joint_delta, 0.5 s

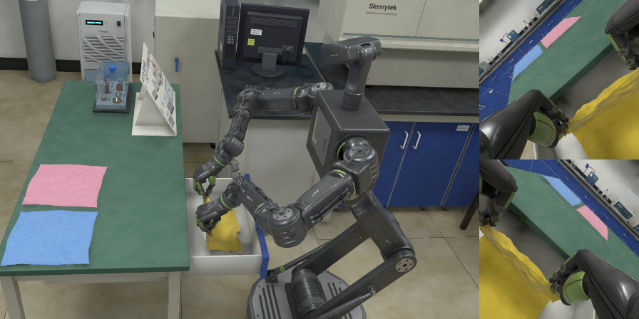R joints 64 39 -89 111 30 -70 74, 472 -99 786, -1 1 -100, 99 14 -1, 0, tips 15 35 124, 25 45 124, 6 45 124, -10 43 56, -22 42 51. L joints 73 37 -100 112 30 -68 84, 474 94 787, 1 -1 -100, -99 11 -1, 0, tips 18 -34 123, 25 -46 124, 5 -40 122, -10 -43 56, -22 -42 51. Torso joints 382. Base. Camera 626 1368 1918, -16 -82 -55, -99 13 9

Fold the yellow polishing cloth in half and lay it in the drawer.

R497497500492497505499500t503529487i494490495m498488493r500500500l500500500 L496498500491497507498500t500476490i494512494m499506496r500500500l501501501 B500500500
